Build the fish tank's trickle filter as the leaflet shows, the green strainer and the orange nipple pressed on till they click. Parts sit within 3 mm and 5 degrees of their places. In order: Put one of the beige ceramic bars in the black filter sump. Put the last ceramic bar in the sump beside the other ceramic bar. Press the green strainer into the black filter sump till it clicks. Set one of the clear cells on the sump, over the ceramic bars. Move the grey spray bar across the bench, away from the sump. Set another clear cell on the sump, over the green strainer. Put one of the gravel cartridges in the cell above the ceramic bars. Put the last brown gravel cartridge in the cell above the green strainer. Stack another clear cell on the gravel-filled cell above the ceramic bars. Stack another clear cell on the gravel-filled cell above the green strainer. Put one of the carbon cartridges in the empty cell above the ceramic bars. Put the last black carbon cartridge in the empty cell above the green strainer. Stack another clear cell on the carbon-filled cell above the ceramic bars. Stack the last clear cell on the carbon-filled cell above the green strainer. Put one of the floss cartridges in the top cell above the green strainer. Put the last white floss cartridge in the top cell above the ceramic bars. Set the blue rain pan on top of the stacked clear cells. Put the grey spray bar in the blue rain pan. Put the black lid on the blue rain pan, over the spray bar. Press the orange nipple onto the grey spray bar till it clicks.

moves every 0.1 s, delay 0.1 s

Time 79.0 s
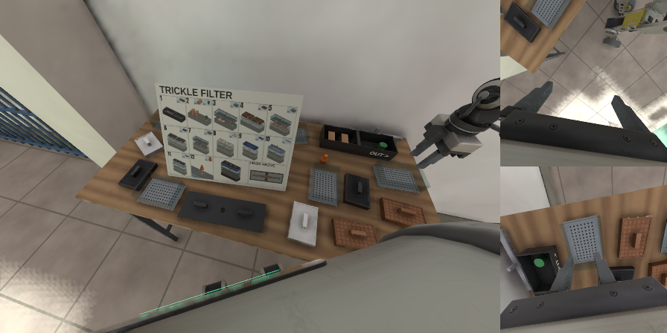C554 R629600328500600500480500402038e627519261 L392558261500600500525500403110e379511191 E485554

hold
R500500500
hold
R500500499
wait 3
R500507500500500500540
R500514500500500500540
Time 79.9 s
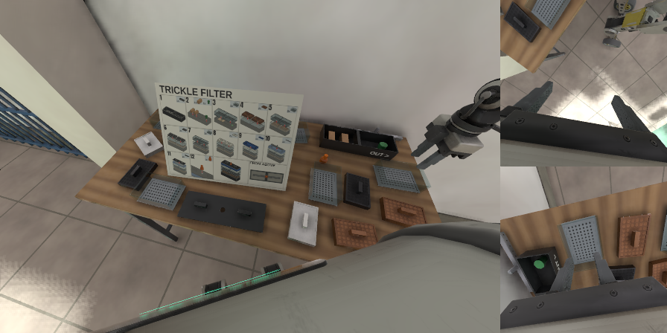C554 R629599328500600500478500402038e627518260 L392558261500600500525500403110e379511191 E485554

R501520500500500500540
R501524499500500500529
R500528499
R500529500
R501524500
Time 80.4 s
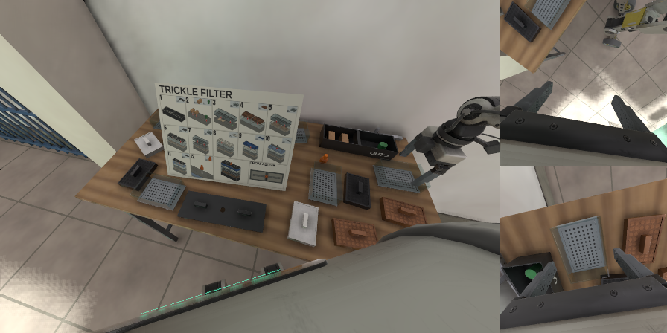C554 R629611327500600500478500402107e626521264 L392558261500600500525500403110e379511191 E485554

R501517500
R500511500
R499507500
R500504500
hold
